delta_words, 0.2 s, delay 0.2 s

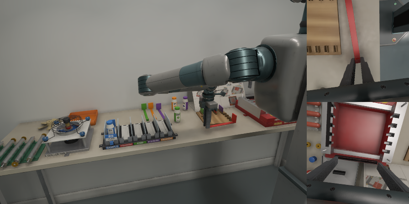R 739 432 1275, 0 100 0, -98 0 -18, 128. L 287 560 962, 0 100 0, 23 0 -97, 17. Base. Camera 601, -2 38 93, 100 6 0

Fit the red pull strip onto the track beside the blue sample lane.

R right 0 L left 91 up 80 away 8 ccw 15 close 17 B500500500
